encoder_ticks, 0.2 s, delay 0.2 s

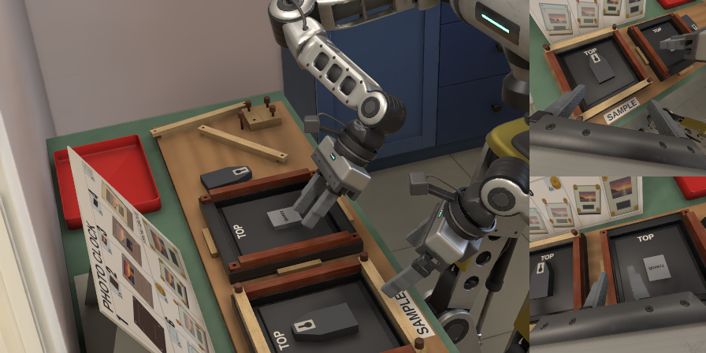R joints 80 17 -103 114 -145 91 108, 443 -19 99, 65 -5 -76, -8 -100 0, 35. L joints 10 73 -19 134 -109 55 3, 388 213 143, 45 -46 -76, -71 -71 0, 110. Torso joints 435. Base. Camera 872 1083 955, -26 -79 -55, -93 36 -8
2963,2241,872,3346,403,3080,3273,35,2161,2882,1835,3571,806,2679,2077,110,435,0,0,2048

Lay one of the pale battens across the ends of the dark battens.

2997,2456,836,3463,370,2985,3206,35,2160,2883,1836,3571,806,2678,2077,110,435,0,0,2048
